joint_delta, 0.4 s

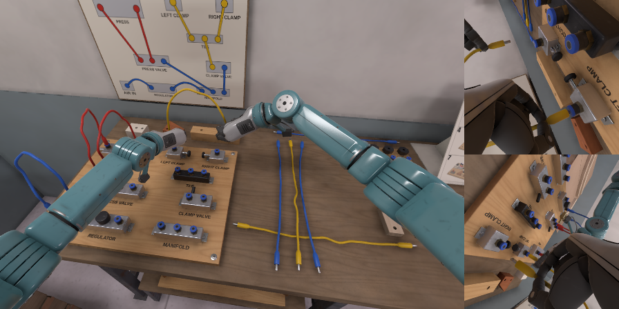R joints 61 20 -51 63 92 -49 -135, 662 -52 162, 82 36 -44, -49 84 -23, 0, tips 18 37 107, 20 52 109, 7 45 63. L joints 50 15 -46 63 29 -23 -61, 713 119 104, 85 23 -47, -26 97 0, 0, tips 18 -39 105, 19 -51 107, 6 -45 63. Torso joints 346. Base. Head -7 46. Camera 132 -11 584, 69 -9 -72, -13 -99 0

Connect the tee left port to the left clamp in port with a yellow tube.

R503496501491502498496501t501512493i502488492m500500499 L495495487467510525492501t503478485i504521484m500500500 T499 B500500500
